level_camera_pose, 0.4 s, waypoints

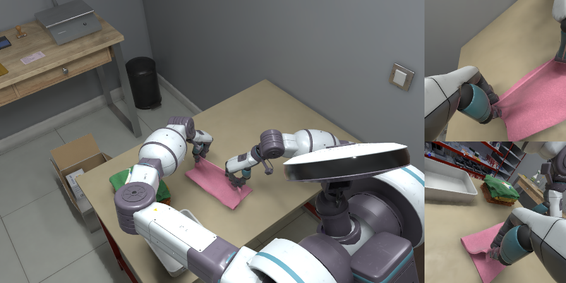R 36 1233 1005, -4 100 1, -99 -4 17, 0, tips 20 47 153, 25 65 155, 5 62 154. L -119 1231 1154, -19 98 -3, -65 -15 -74, 0, tips 22 -46 154, 30 -64 155, 6 -61 154. Base. Camera 1307, -4 70 71, 100 5 0
R509808501496600501401496517000t500500500i500500500m500500500 L470808538481598497435485426000t500500500i500500500m500500500 B500500500

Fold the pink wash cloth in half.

R511813504496600501401496513000t504528489i504478491m501492496 L472813541481598493435482426000t502479492i499515494m500505498
